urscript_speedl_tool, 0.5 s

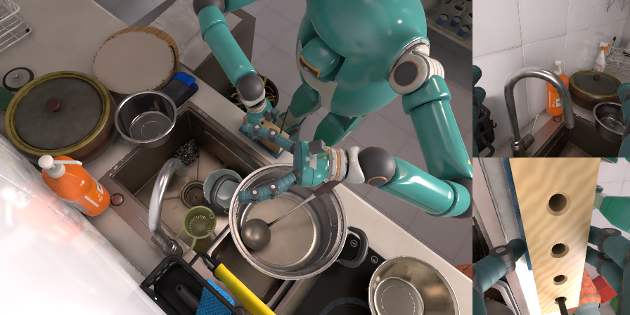R 127 953 551, 27 96 2, 64 -19 75, 51, tips 0 -33 145, 12 34 147, -12 35 147. L 44 578 264, -100 7 6, 6 3 100, 126, tips 0 75 145, 12 -74 147, -12 -74 147. Base. Camera 1228, 3 91 42, 100 -4 0

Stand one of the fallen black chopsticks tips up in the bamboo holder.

speedl(in_tool([0.000, -0.001, -0.006, 0.00, 0.00, 0.00]), a=5) # right
rq_move(122) # right
set_thumb([0.000, 0.002, 0.000]) # right
set_index([0.000, 0.000, 0.000]) # right
set_middle([0.000, -0.004, 0.000]) # right
speedl(in_tool([0.000, 0.000, 0.000, 0.00, 0.00, 0.00]), a=5) # left
rq_move(0) # left
set_thumb([0.000, 0.000, 0.000]) # left
set_index([0.000, 0.000, 0.000]) # left
set_middle([0.000, 0.000, 0.000]) # left
set_base([0.000, 0.000, 0.000])
